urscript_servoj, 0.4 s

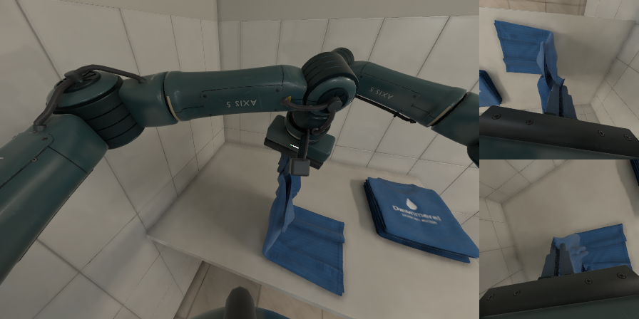R joints 99 35 -84 78 -101 84 72, 622 -200 1198, 41 1 -91, -44 -87 -22, 5. L joints 105 -4 -85 87 -94 98 60, 425 -103 1195, 33 4 -94, 47 86 20, 3. Torso joints 501. Base. Head 0 36. Camera 117 0 1445, 81 0 -59, 0 -100 0
servoj([1.7362, 0.6131, -1.4739, 1.3620, -1.7579, 1.4642, 1.2638]) # right
rq_move(244) # right
servoj([1.8383, -0.0694, -1.4770, 1.5099, -1.6485, 1.7059, 1.0421]) # left
rq_move(247) # left
set_torso([0.501])
set_base([0.000, 0.000, 0.0000])
set_head([0.0015, 0.6291])

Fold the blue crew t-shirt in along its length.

servoj([1.7564, 0.6026, -1.4645, 1.3444, -1.7465, 1.4854, 1.2545]) # right
servoj([1.8606, -0.0729, -1.4624, 1.4878, -1.6304, 1.7280, 1.0216]) # left
rq_move(245) # left
set_base([0.000, 0.000, -0.0002])
set_head([0.0034, 0.6294])
